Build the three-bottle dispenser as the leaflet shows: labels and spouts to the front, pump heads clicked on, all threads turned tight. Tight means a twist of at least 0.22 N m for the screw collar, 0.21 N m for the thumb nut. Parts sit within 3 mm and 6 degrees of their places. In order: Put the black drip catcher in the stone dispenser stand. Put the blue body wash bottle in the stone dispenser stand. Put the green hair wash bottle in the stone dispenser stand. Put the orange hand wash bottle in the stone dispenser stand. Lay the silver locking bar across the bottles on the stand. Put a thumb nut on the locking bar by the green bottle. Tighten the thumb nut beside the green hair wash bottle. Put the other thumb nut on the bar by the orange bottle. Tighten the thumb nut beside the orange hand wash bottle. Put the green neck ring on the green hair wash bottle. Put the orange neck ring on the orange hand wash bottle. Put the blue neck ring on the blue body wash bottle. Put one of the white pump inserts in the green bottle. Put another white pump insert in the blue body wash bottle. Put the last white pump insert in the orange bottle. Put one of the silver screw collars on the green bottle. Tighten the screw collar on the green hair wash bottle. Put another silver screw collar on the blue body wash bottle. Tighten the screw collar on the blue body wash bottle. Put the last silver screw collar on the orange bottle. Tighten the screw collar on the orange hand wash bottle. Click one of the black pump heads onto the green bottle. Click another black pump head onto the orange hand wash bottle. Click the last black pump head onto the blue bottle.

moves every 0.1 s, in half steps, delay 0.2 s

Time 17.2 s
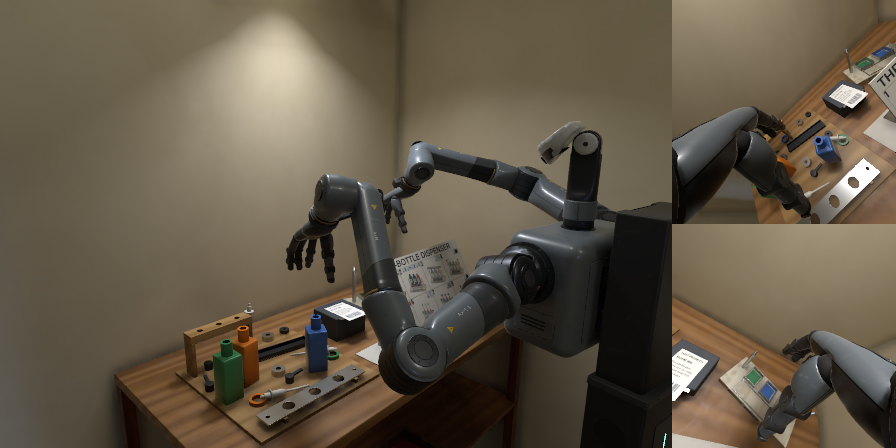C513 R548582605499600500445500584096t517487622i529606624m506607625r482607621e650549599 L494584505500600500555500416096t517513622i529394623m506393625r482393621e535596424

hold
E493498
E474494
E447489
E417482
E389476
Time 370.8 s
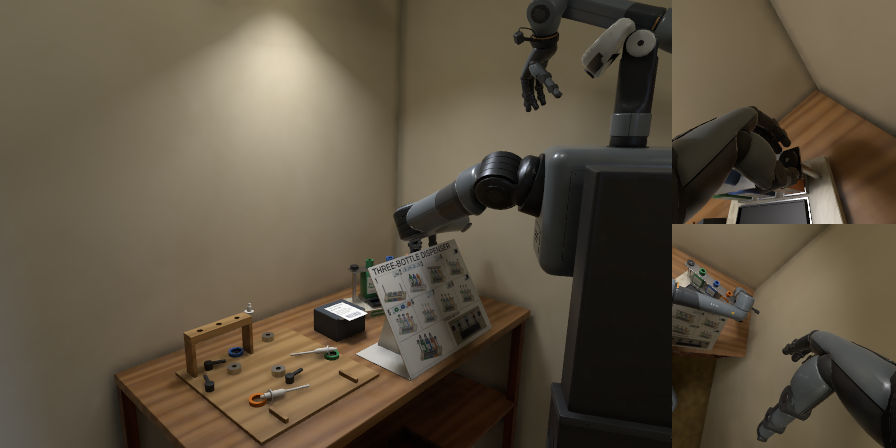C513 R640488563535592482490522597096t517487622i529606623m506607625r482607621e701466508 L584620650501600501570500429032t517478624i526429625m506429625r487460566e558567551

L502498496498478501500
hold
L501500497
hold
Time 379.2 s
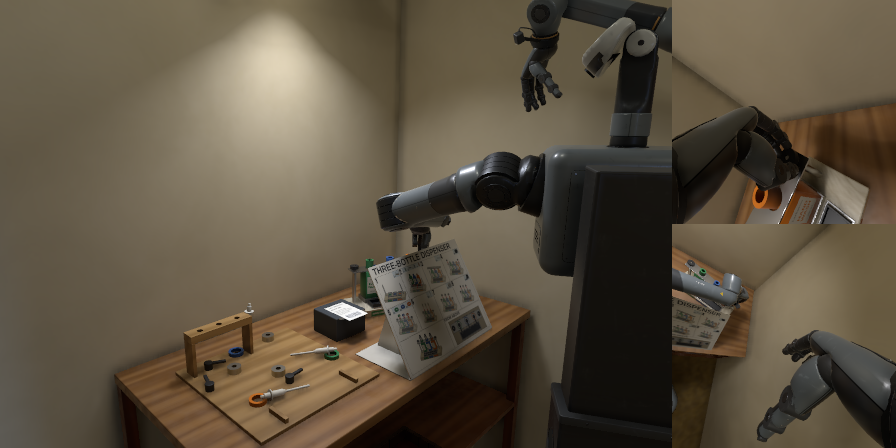C513 R640488563535592482490522597096t517487622i529606623m506607625r482607621e701466508 L584621649500600500481500402019t518472623i525435624m506439624r486458557e544559544

L502500503500518500500
L502502503500534500500
L501500502499526498500
hold
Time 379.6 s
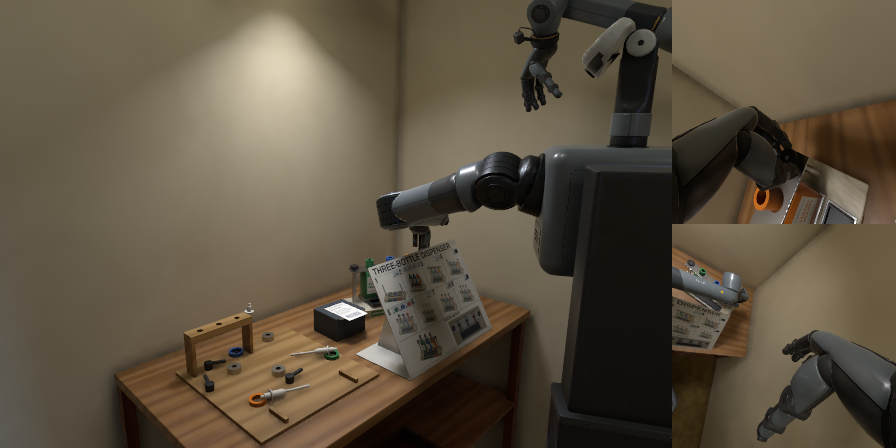C513 R640488563535592482490522597096t517487622i529606623m506607625r482607621e701466508 L584621649500600500472500404019t518472623i525435624m506439624r486458557e543558544

L504500502500502500500
hold
hold
L503500501500520500500t501463484
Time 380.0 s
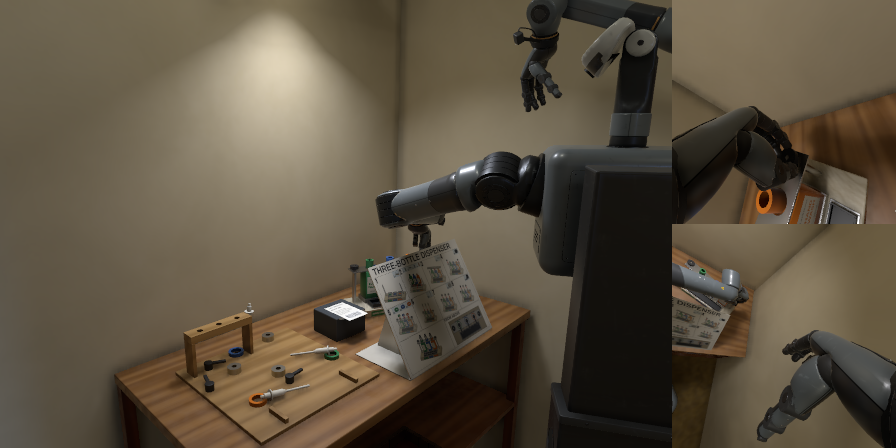C513 R640488563535592482490522597096t517487622i529606623m506607625r482607621e701466508 L584621649500600500466500406019t518472623i525435624m506439624r486458557e543557545

L503500501500534500500
L504500502500524500500
hold
hold
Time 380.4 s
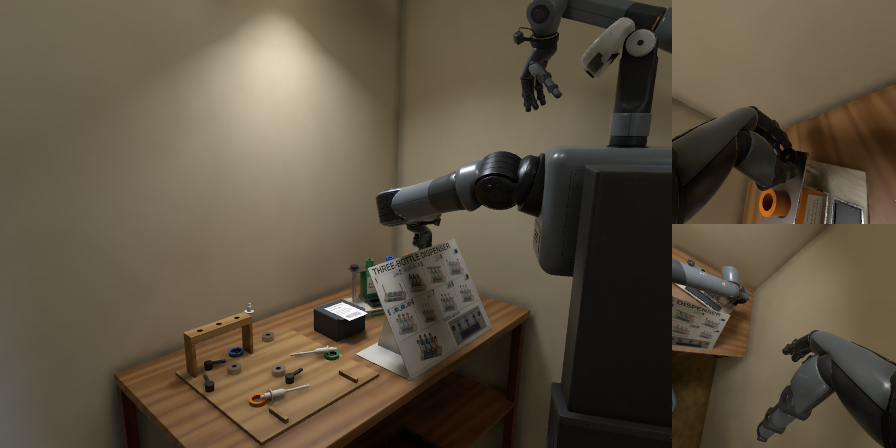C513 R640488563535592482490522597096t517487622i529606623m506607625r482607621e701466508 L584621650500600500453500412019t518472623i525435624m506439624r486458557e543556546

hold
L503500501500498500500t500481494i499510497m500506497
L503500501500494500500t500499500i500500501m500501500
L503500501500494500500t500501500i500499500m500499500
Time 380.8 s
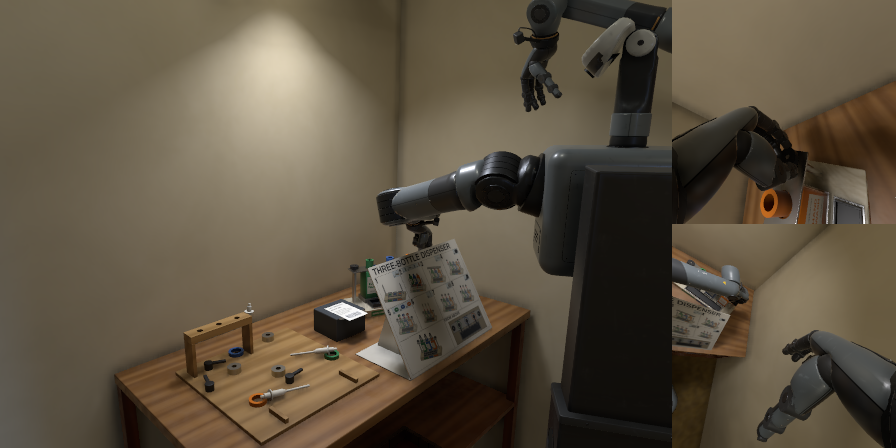C513 R640488563535592482490522597096t517487622i529606623m506607625r482607621e701466508 L584621650500600500452500412019t518472623i525435624m506439624r486458557e544556546

L503500501500492500500t500501500i500498500m500498500e498494501
Lt500501499i500498499
L503498501500496500500t500501500i500497500m500497500
L502490499t500506499i501492500m500490500r500501504
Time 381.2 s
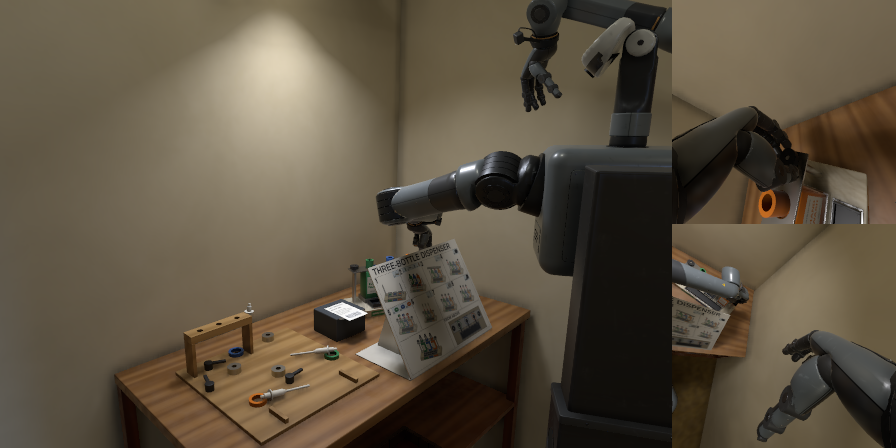C513 R640488563535592482490522597096t517487622i529606623m506607625r482607621e701466508 L584620650500600500457500410024t518475624i525433625m506437624r486458557e543555546

L502480499t499507500m500490500r500501505
L500472500t499505500i500496500m500492500r500501505
L498468501t499501500r500501505
L499472498r500501504
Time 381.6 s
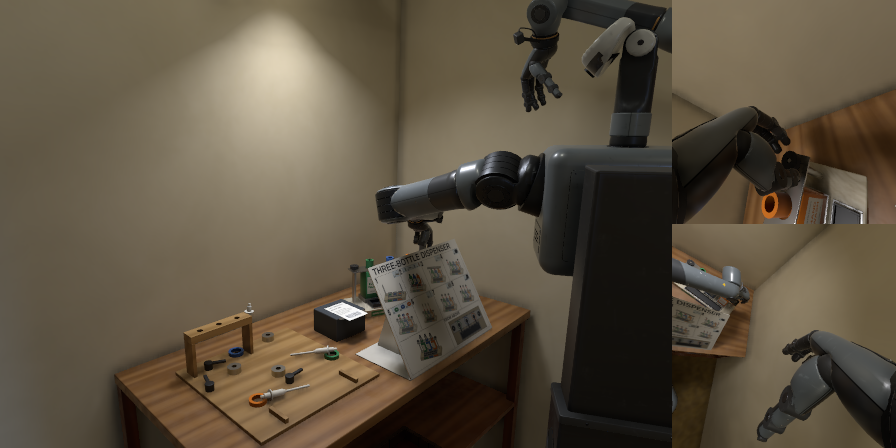C513 R641488563535592482490522597096t517487622i529606623m506607625r482607621e701466508 L584618650500600500458500409039t517482623i526425625m506428624r487459561e543554546

L501478497r500501503
Lr500500502
hold
L500500500
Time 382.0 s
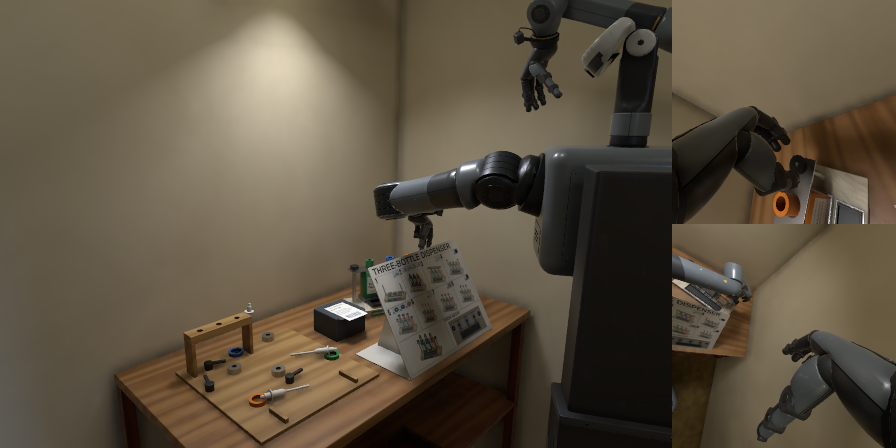C513 R641488563535592482490522597096t517487622i529606623m506607625r482607621e701466508 L584612650500600500458500409040t517482623i526425625m506425624r487460566e541552545

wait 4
L500498500
hold
hold
L499500498
hold
Li500499501m500501500
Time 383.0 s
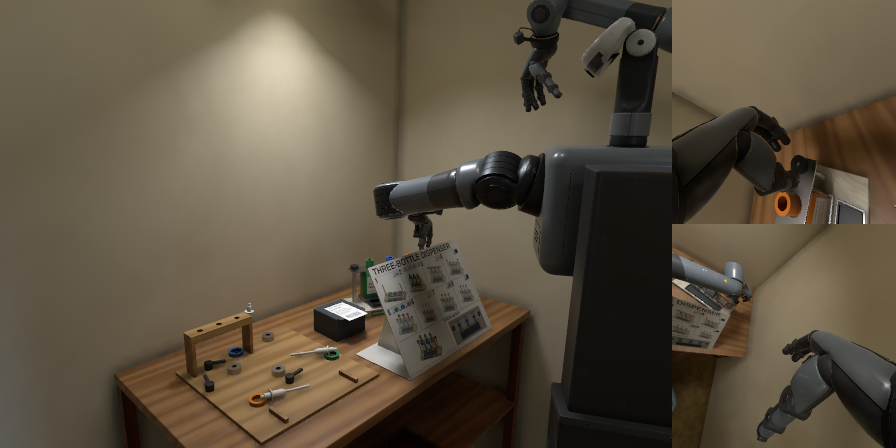C513 R640488563535592482490522597096t517487622i529606623m506607625r482607621e701466508 L584612650500600500458500409040t517482623i526425625m506425624r487460567e541551545

Lt500507502i501491502m500509497
Lt500518501i502480501m500524480
Lt500526499i502478499m500529460
Lt500524497i502480497m500519461
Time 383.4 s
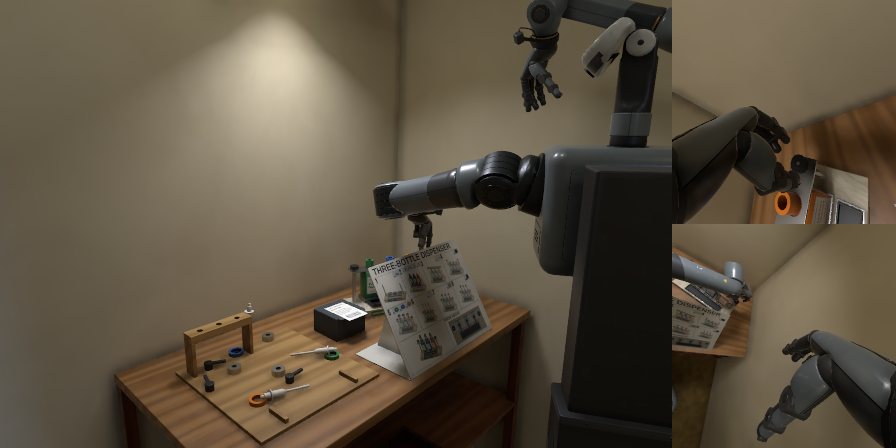C513 R640488563535592482490522597096t517487622i529606623m506607625r482607621e701466508 L584612649500600500458500409044t516486624i527419626m506432622r487460567e541551545

hold
Lm500500489
Lm500500495
Lm500500497
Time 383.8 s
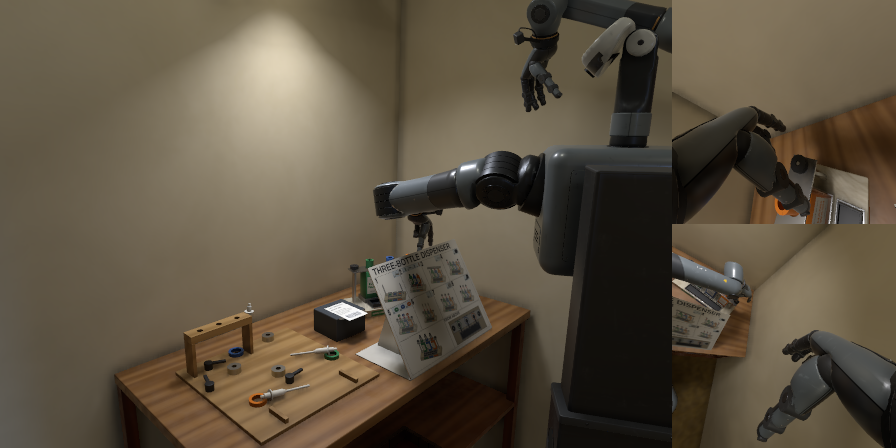C513 R640488563535592482490522597096t517487622i529606623m506607625r482607621e701466508 L584612649500600500458500409070t516512622i529396624m506457579r487460567e541551545

Le502510499
Le508534495
L502500499e515548493
L502502499e519552493
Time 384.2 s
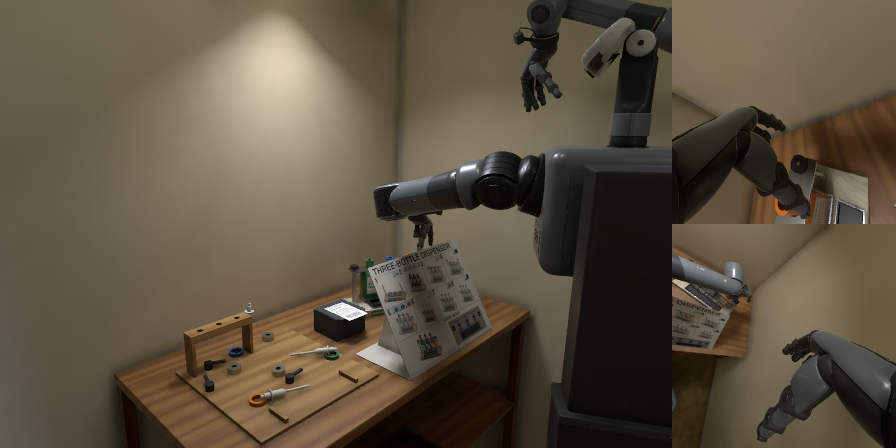C513 R640488563535592482490522597096t517487622i529606623m506607625r482607621e701466508 L584612650500600500458500409071t516513622i529395624m506456575r487460567e541552545

Le525552494
Le529552493
L502500499e533550495
L501502497498500501500e527538497
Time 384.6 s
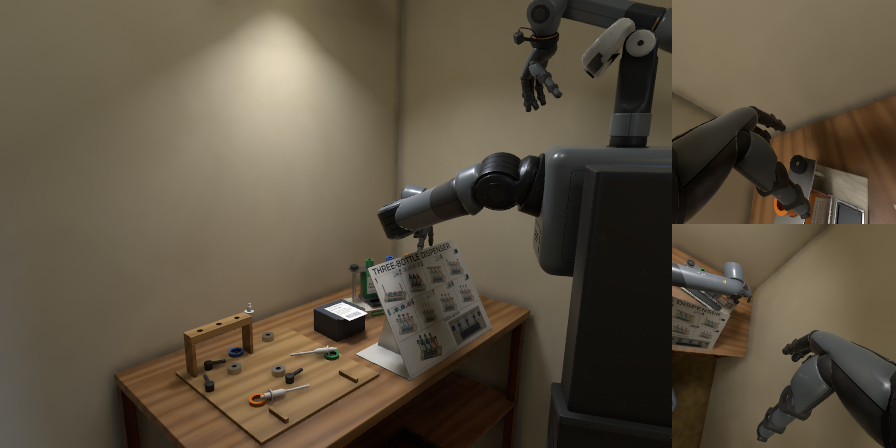C513 R640488563535592482490522597096t517487622i529606623m506607625r482607621e701466508 L584612650500600500458500409071t516513622i529395624m506456575r487460567e545563543

Le514518500
hold
hold
L500466500499496498500t501499501i500503501
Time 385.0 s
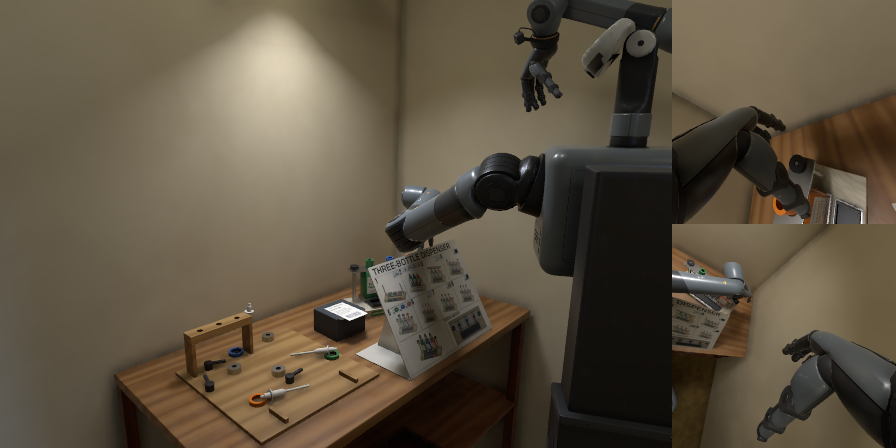C513 R641488563535592482490522597096t517487622i529606623m506607625r482607621e701466508 L584612650500600500458500409071t516513622i529395624m506456575r487460567e551571542

L499430498499492498500t500494502i499511501
L496408493501490497500t500489502i498516501
L487402484500488496500t500489501i499513500
L471408466498488497500t500489500i499511500
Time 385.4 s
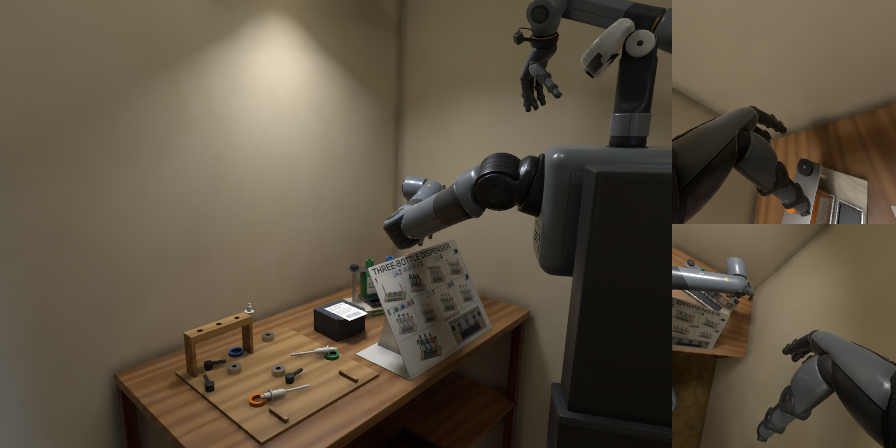C513 R640488563535592482490522597096t517487622i529606623m506607625r482607621e701466508 L584602649501600500462500408064t517510623i528403625m506456575r487460567e550569543

L455428448498488497500t500490500i499512500
L439458432498488497500t500488500i499512500
L431486423498490497500t500488500i499512500
L429510420498490497500t500490500i499510500
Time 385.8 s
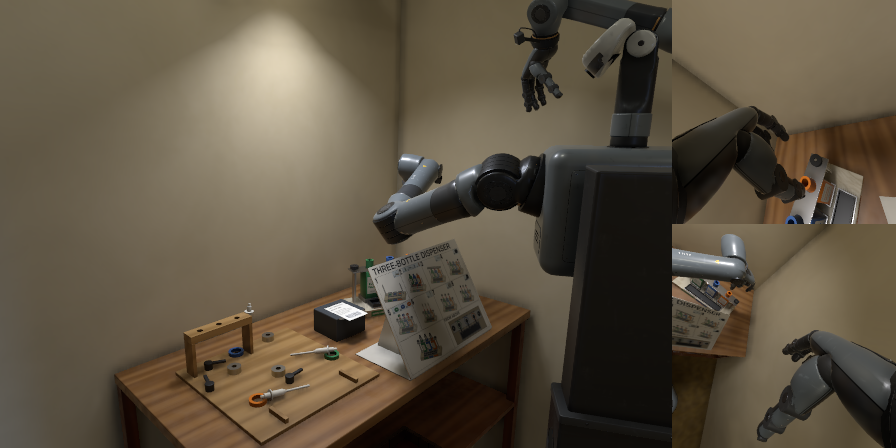C513 R641488563535592482490522597096t517487622i529606623m506607625r482607621e701466508 L576584641503600500470501404041t517495624i527420625m506456575r487460567e542564539

L429526420497488495500t500491500i500505500
L433536422497488495500t500492500i500503500
L434542424496490498500t500495500i500501500
L434544424496490498500t500494499i499510498m500500498r500500499
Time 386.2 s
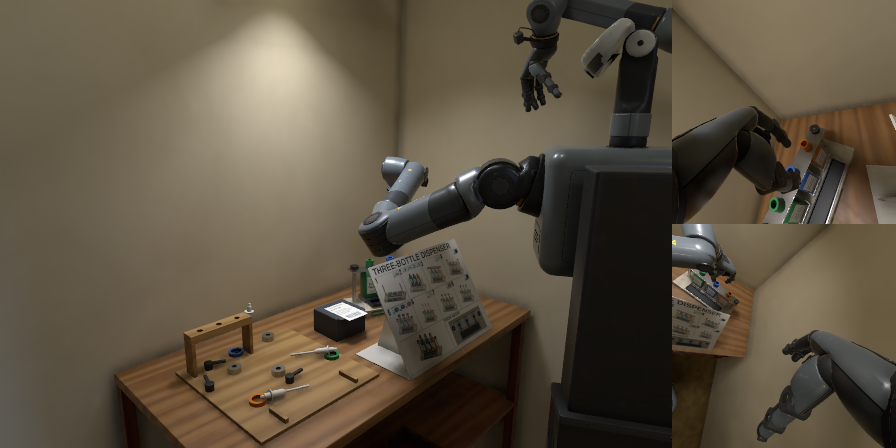C513 R640488563535592482490522597096t517487622i529606623m506607625r482607621e701466508 L561586623506600499479501402023t517482624i526430625m506456575r487460567e532567521

L433546422498488497500t500499500i500501500m500500499r500501500
L434544424498488497500t500496499i500503499r500501500
L434544424498490497500t500498500i501496501m500500501r500500501
L435544425498490497500
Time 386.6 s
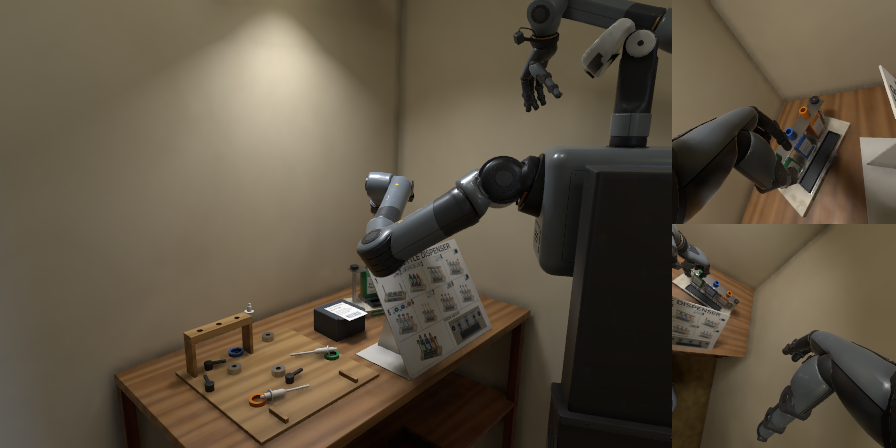C513 R640488563535592482490523597096t517487622i529606623m506607625r482607621e701466508 L547596607509600499487500401015t517477623i525435624m506456574r487460566e530572500

L435544425498488497500
L437542424498488497500
L437544424498490497500
L437544424499490498500
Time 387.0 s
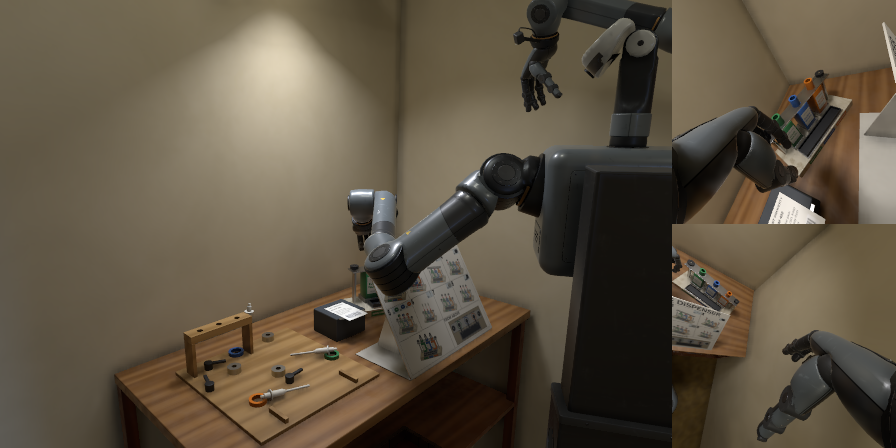C513 R640488563535592482490522597096t517487622i529606623m506607625r482607621e701466508 L532605590512599500496500400014t517475623i525433625m506456575r487460567e533576482

L436542422499488498500
L434542424500488496500
L435544425500490496500
L438544426500490496500
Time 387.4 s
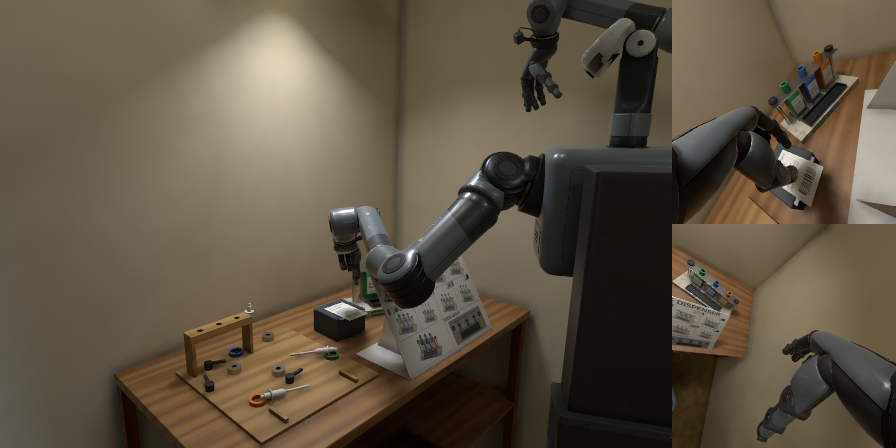C513 R640488563535592482490522597096t517487622i529606623m506607625r482607621e701466508 L519613575513599500503500400014t517475623i525432625m506456575r487460567e539576467

L437544424499488498500
L438546426499488498500
L438548426500488496500
L441552431500490496500
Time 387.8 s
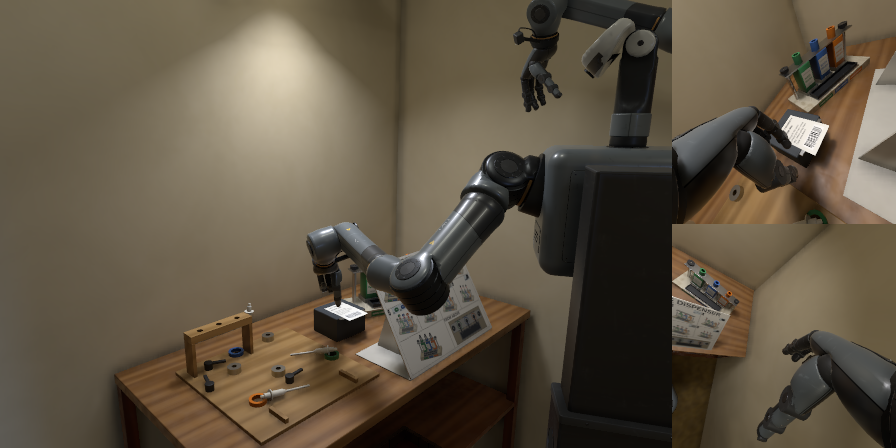C513 R640488563535592482490522597096t517487622i529606623m506607625r482607621e701466508 L503623557516599502513500401014t517475623i525432625m506456575r487460567e544576458

L446556435501490497500
L466554458501492497500
L487548480500494500500
L498528494
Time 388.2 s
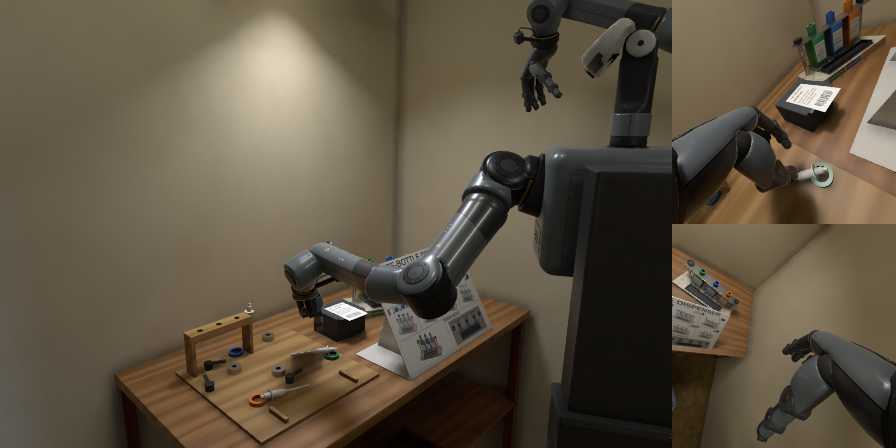C513 R640488563535592482490522597096t517487622i529606623m506607625r482607621e701466508 L491635542519598504521500402014t517475623i525432625m506456575r487460567e546576455

L502508499
hold
hold
L504520502
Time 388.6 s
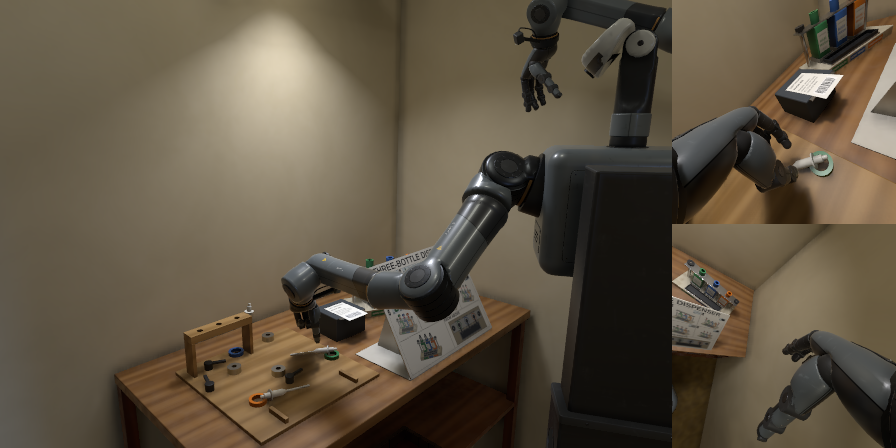C513 R641488563535592482490522597096t517487622i529606623m506607625r482607621e701466508 L490640541518598504523500403014t517475623i525432625m506456575r487460567e548578456

L508540502499498498500
L509546503
L508540502
L507528500
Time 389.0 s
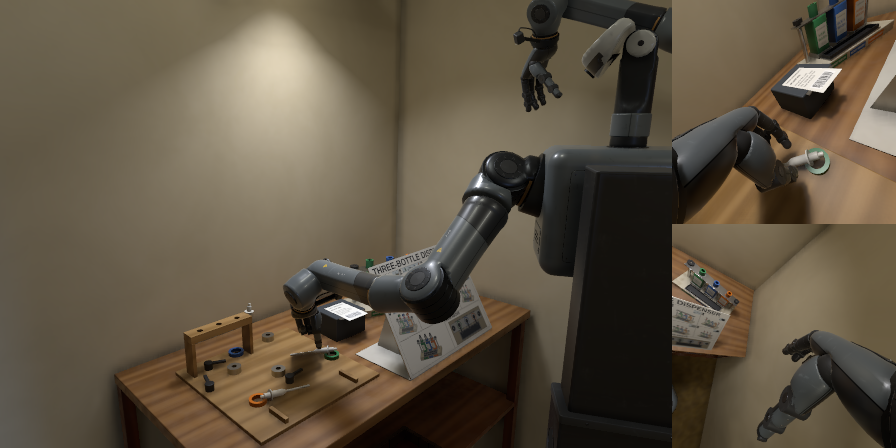C513 R640488563535592482490522597096t517487622i529606623m506607625r482607621e701466508 L491646541519598504524499403014t517475623i525432625m506456575r487460567e548580457

L504516500
L503506501
hold
hold
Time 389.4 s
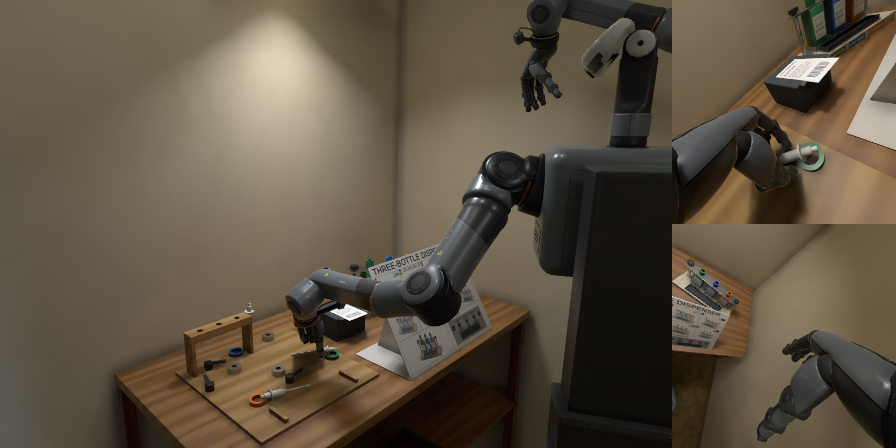C513 R640488563535592482490522597096t517487622i529606623m506607625r482607621e701466508 L492651542519598504524499403014t517475623i525432625m506456575r487460567e549582458

Lt500495500i500505500
hold
Li500506500
Lt500496500i500506500
Li500506500
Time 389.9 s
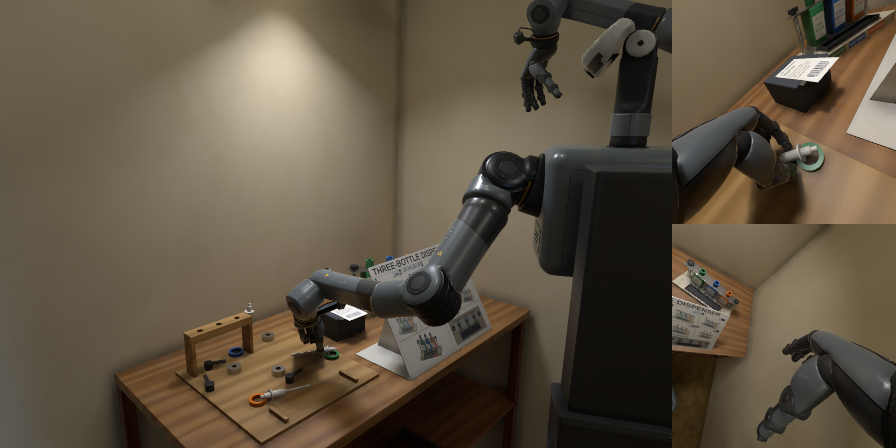C513 R640488563535592482490522597096t517487622i529606623m506607625r482607621e701466508 L492651542519598504524499403008t517471623i525437625m506456575r487460567e550582459

Lt500497500i500506500
Lt499500500i500502499
Lt500496499i499505498m500500499r500500499
Lt501491497i499508496m500500497r500500497
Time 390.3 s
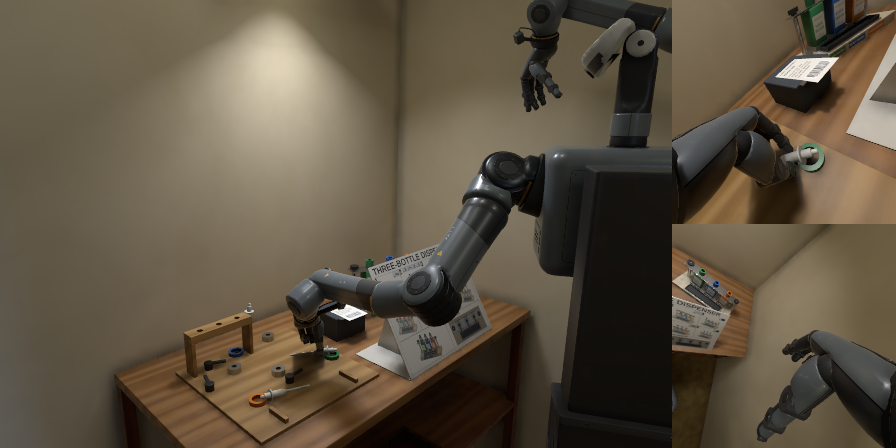C513 R640488563535592482490522597096t517487622i529606623m506607625r482607621e701466508 L492651542519598504524499403004t517469624i524442626m506456575r487460567e550582459

Lt502489497i499510496
Lm500500497r500500497
Lm500500497r500500497
Lm500500497r500500497
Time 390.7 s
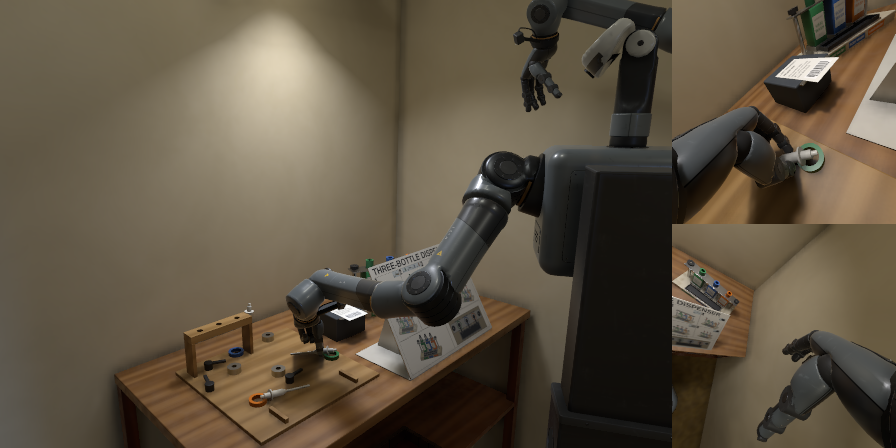C513 R640488563535592482490522597096t517487622i529606623m506607625r482607621e701466508 L492651542519598504524499403002t516468623i524443624m506456572r487460564e550582459

Lm500500497r500500497
hold
L500498500m500500497r500500497
L500496500
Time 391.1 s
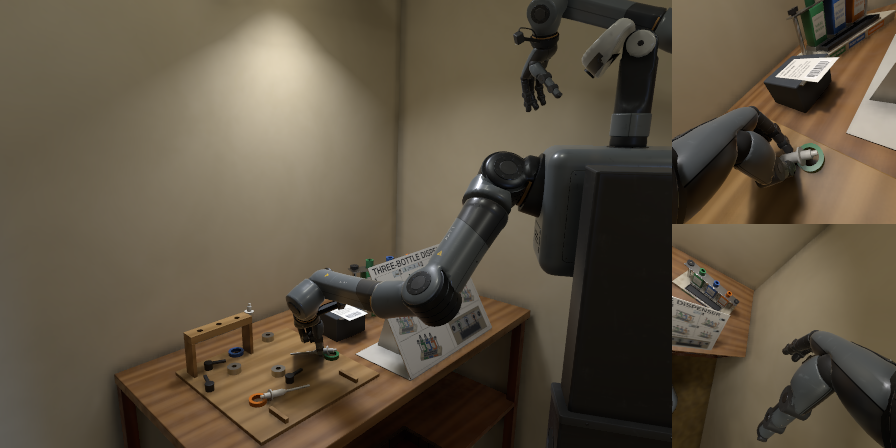C513 R640488563535592482490522597096t517487622i529606623m506607625r482607621e701466508 L492651542519598504524499403002t516468623i524443624m506456568r487460561e550582459

L497490499501502502500m500500497r500499498
L491482501501506502500
L481482500499514503500
L468490499499524503500m500499498r500499499
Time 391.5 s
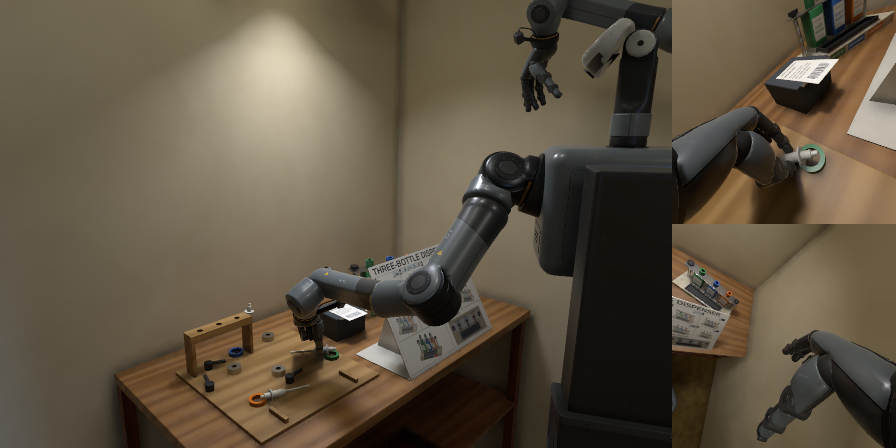C513 R640488563535592482490522597096t517487622i529606623m506607625r482607621e701466508 L491650542518598504523500403002t516468623i524443624m506456565r487459558e549582458

L461496499500530504500
L458498501500532504500
L460498500502532503500
L462496501503530505500
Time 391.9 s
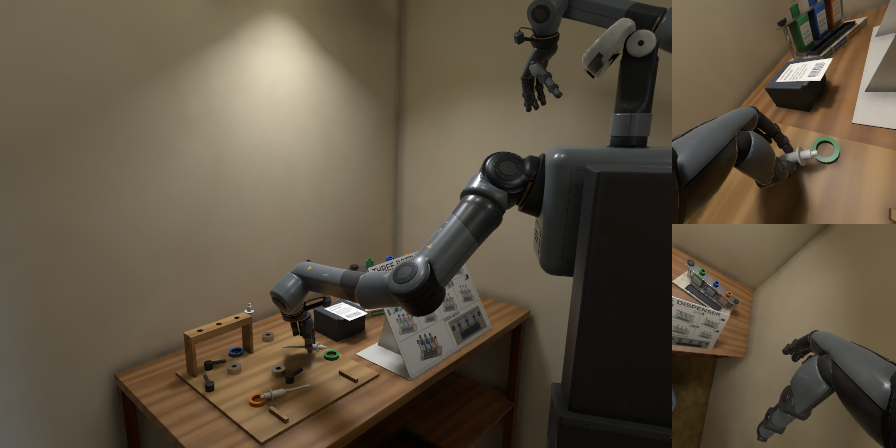C513 R640488563535592482490522597096t517487622i529606623m506607625r482607621e701466508 L484648541516599500504500400002t516468623i524443624m506455563r487458557e543579463

L467500500503526505500
L476508499500520504500
L486510500499512503500
hold
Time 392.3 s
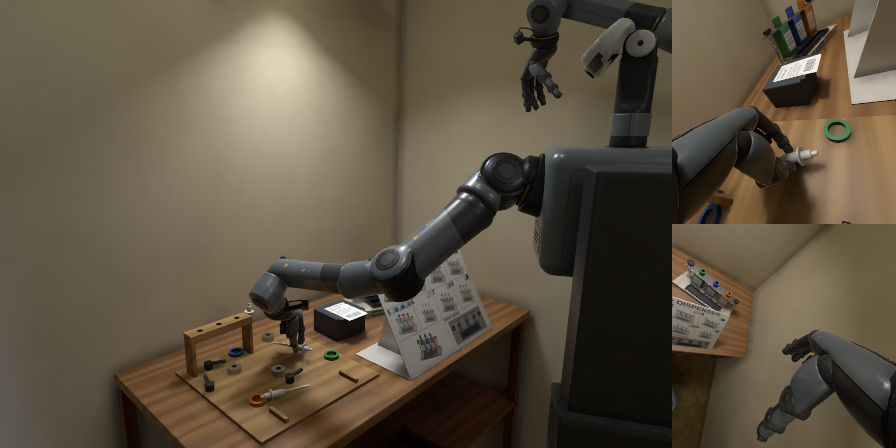C513 R640488563535592482490522597096t517487622i529606623m506607625r482607621e701466508 L476648541512599499483502402002t516468623i524443624m506455563r487458557e535576474

hold
hold
hold
hold
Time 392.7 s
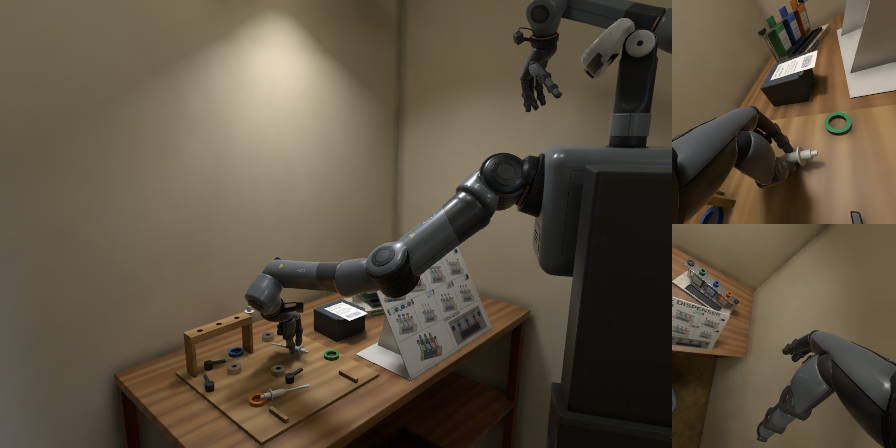C513 R640488563535592482490522597096t517487622i529606623m506607625r482607621e701466508 L475650542512599499479501402002t516468623i524443624m506455563r487458557e534575478

L500512500
L501524502499498498500
L501520502
L498510501
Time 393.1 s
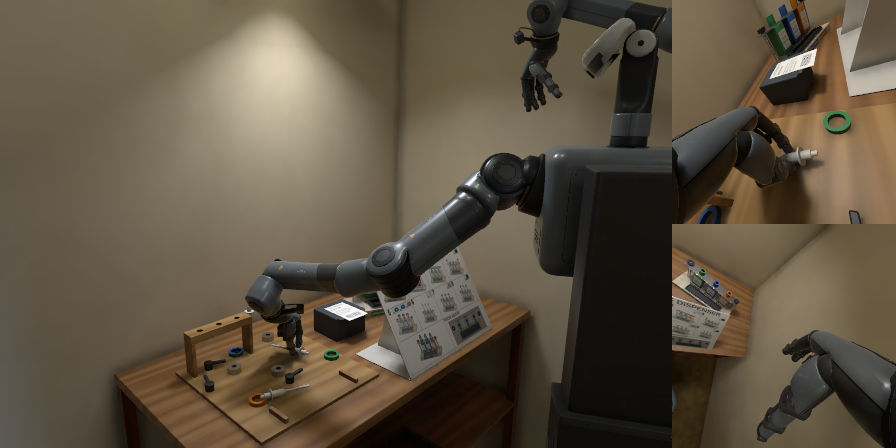C513 R640488563535592482490522597096t517487622i529606623m506607625r482607621e701466508 L475651542512599499480501402002t516468623i524443624m506455563r487458557e534576479

L500504500t503490497r500499499
hold
hold
hold
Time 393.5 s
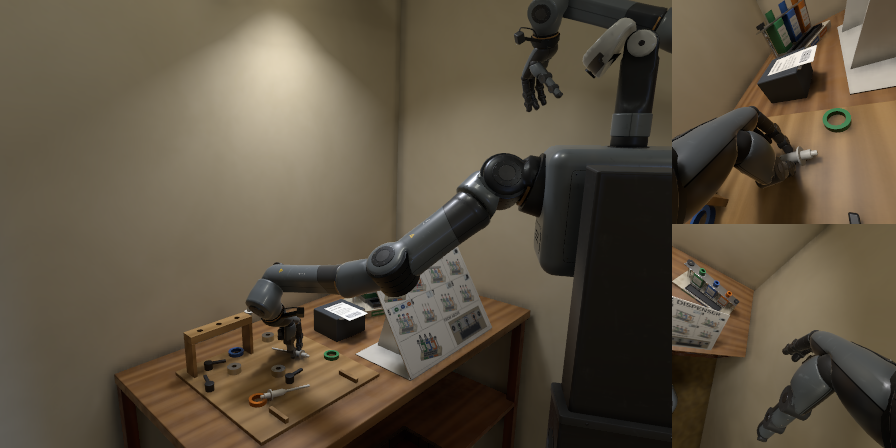C513 R641488563535592482490522597096t517487622i529606623m506607625r482607621e701466508 L475653542512599498480501402002t516468623i524443624m506455563r486457556e534576481

Lt502495499i500505499
L499502498t499500500i500500501
Lt500501500i500499500
L499502498t500502500i500499499
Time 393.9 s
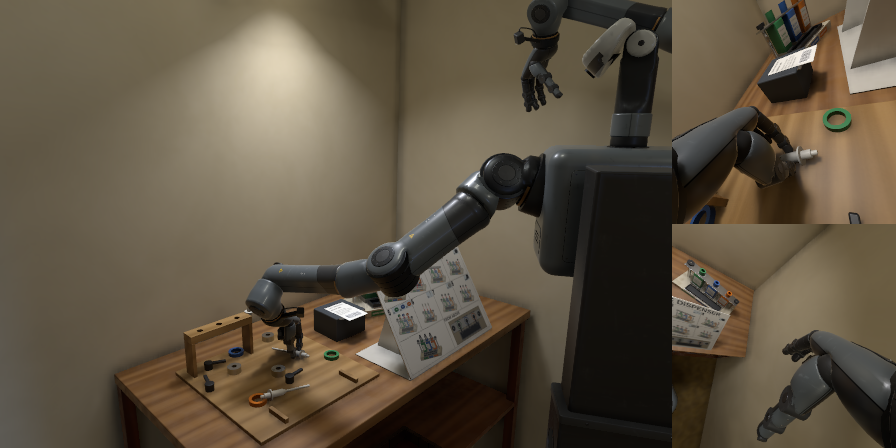C513 R641488563535592482490522597096t517487622i529606623m506607625r482607621e701466508 L475653542512599498480501402003t517468623i524442625m506455563r486457556e534576481

Lt500502500i500498499
L500498500t500503500i500497500
L500486500t501506500i501492500m500501504r500502504
L497472499t501504500m500502507r500503506
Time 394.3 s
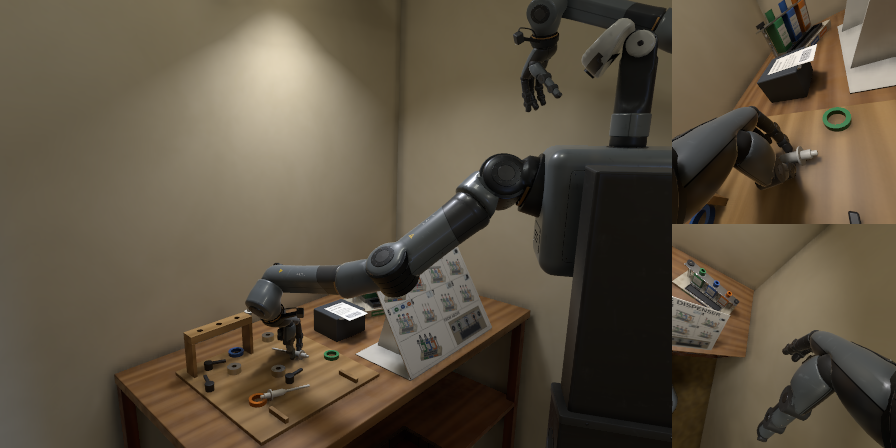C513 R640488563535592482490522597096t517487622i529606623m506607625r482607621e701466508 L475653542512599498480501402006t516470623i525440624m506455563r486457556e534576481

L496462500m500501509r500502508
L496460500
L497466499m500499504r500500504
L497472499m500499503
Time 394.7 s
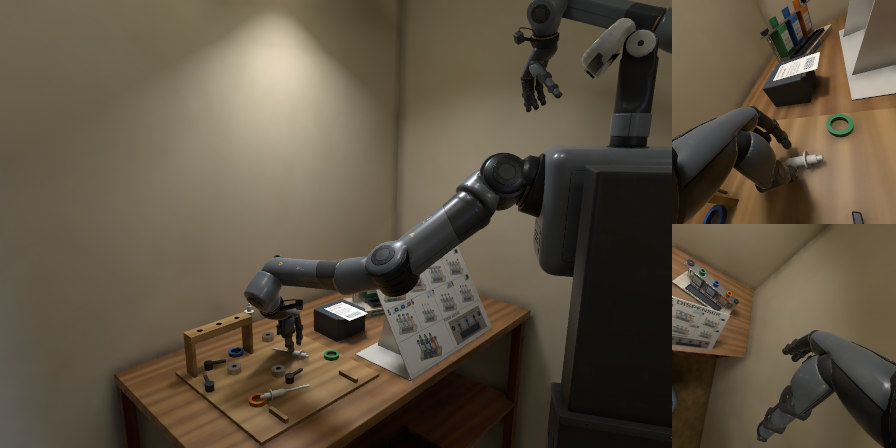C513 R641488563535592482490522597096t517487622i529606623m506607625r482607621e701466508 L474647542512599498480501402013t517475623i525433624m506457571r487460563e533575478

hold
L501496502m500500501r500500501
hold
L500498500
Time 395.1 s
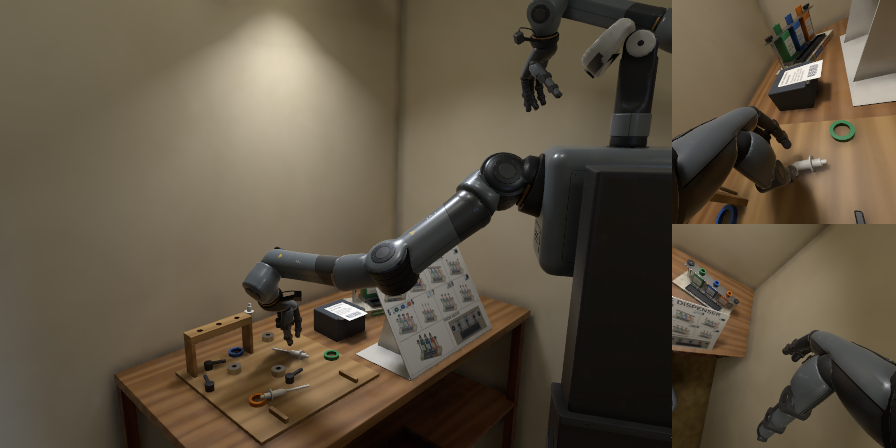C513 R640488563535592482490522597096t517487622i529606623m506607625r482607621e701466508 L474642542512599498480501402014t517475623i525433624m506456575r487460566e533573476

hold
Lt500504501i501494502m500500504
Lt500515502i501484502m500495522
Lt500528501i503471501m500471543
L500500500t500529499i503471498m500448542
Lt500523497i502481497m500449525
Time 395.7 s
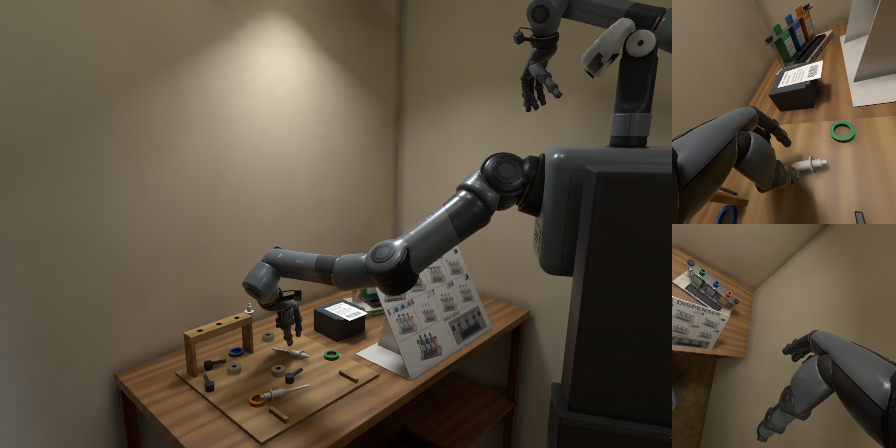C513 R640488563535592482490522597096t517487622i529606623m506607625r482607621e701466508 L474642542512599498480501402023t517480624i526426626m506456583r487460567e533573476

Li501490497m500464506
Lm500483499
Lm500493499
hold
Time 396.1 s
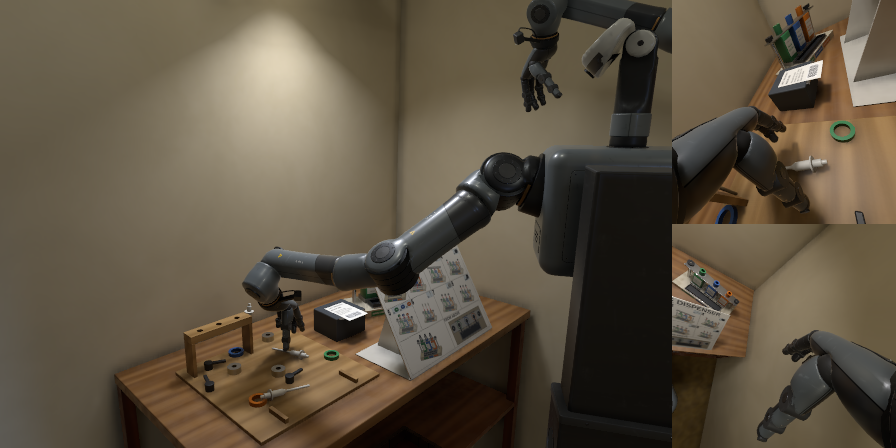C513 R640488563535592482490522597096t517487622i529606623m506607625r482607621e701466508 L474642542512599498480501402096t517511623i529396624m506400625r487460567e533573476

hold
Le491484494
Le482466488
L499498498e480460487
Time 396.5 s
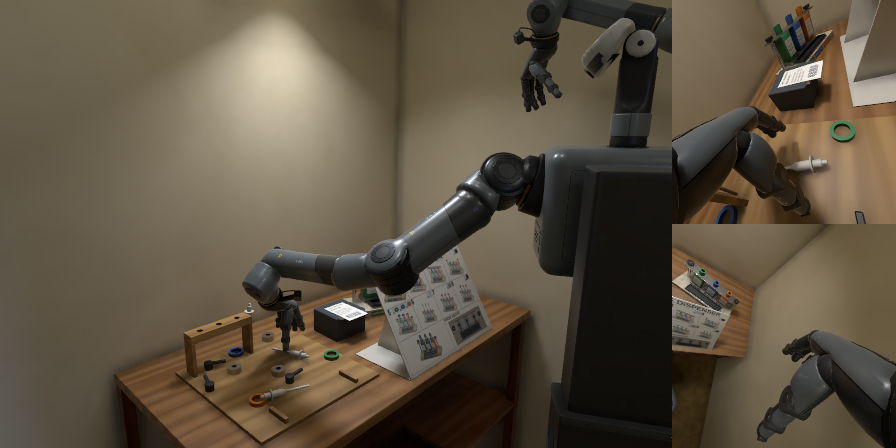C513 R640488563535592482490522597096t517487622i529606623m506607625r482607621e701466508 L474642542513599498480501402096t517513622i529396624m506393624r487460567e533573476

Le480462491
L499500498
hold
hold
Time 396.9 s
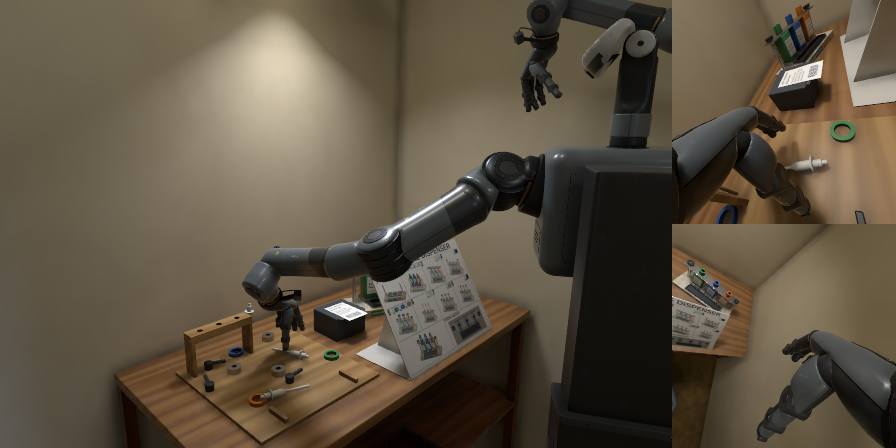C513 R640488563535592482490522597096t517487622i529606623m506607625r482607621e701466508 L474642542513599498480500402096t517513622i529396624m506393624r487460567e529565474

hold
hold
L523496499502502503500t500490502i500504501m500505500
L549494499503504508500t500484502i499510501m500510500e516488440
L570494498502504511500t500484501i499510500m500512500
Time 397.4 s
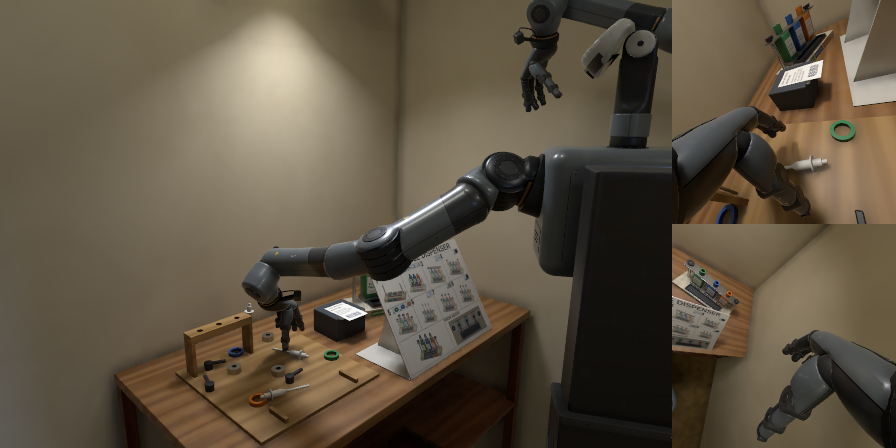C513 R640488563535592482490522597096t517487622i529606623m506607625r482607621e701466508 L474642542512599498480501402096t517512622i529396624m506393624r487460567e528565474

L582494497500506512500t500489500i499508499m500512500
L583492499501506509500i499508499m500512500e535502439
L577494501503506508500t500494500i499510500m500511500e545526452
L555504500502506506500t500491500i500501500m500500501e543534470
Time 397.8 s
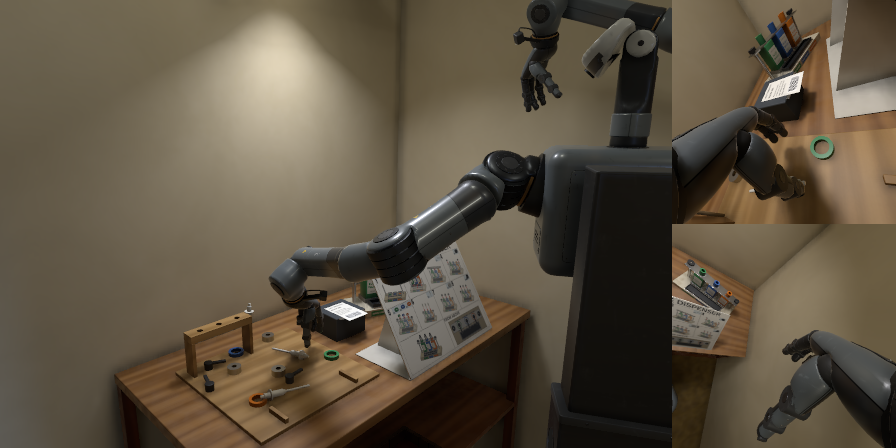C513 R641488563535592482490522597096t517487622i529606623m506607625r482607621e701466508 L490641541504600499476500403069t517494624i528409625m506408624r487460567e533562460

L532512501500504504500t500498500i500501500m500501500e525522486
L513510501i500501500m500501500e509510496
Lt500498500i500504500m500505499r500500499
Lt500501500m500503500r500500501
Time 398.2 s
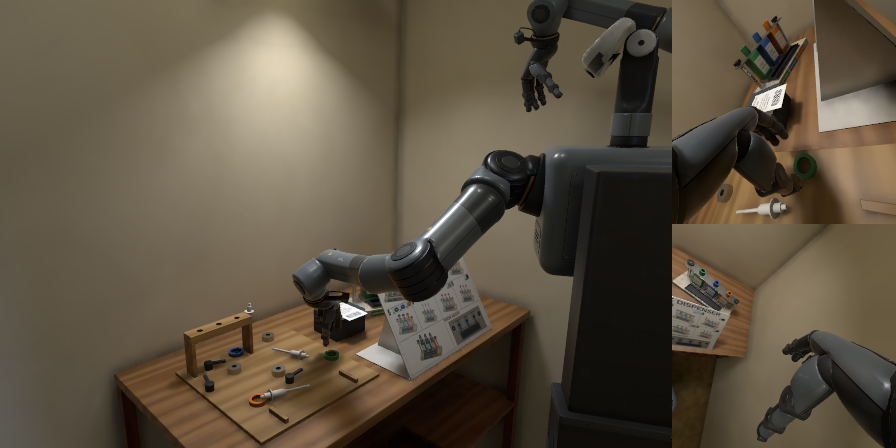C513 R641488563535592482490522597096t517487622i529606623m506607625r482607621e701466508 L500642542500600500473500404058t517488624i527414625m506414625r487460567e541567452

L502500499t500497500i500501500r500499500
Lt500501500i500501500r500500501
hold
L500504500
L503522501
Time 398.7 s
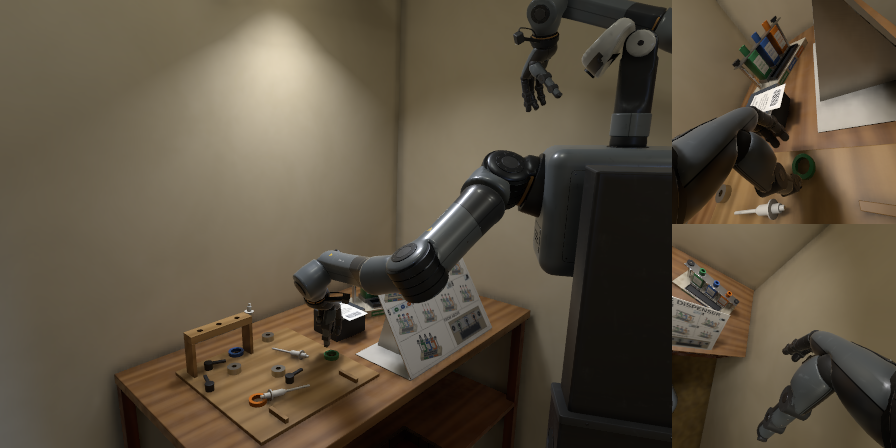C513 R640488563535592482490522597096t517487622i529606623m506607625r482607621e701466508 L500642542500600500473500404054t517488624i527417625m506417625r487460567e541567452

L506540498
L506544498
L503540501
L500532500
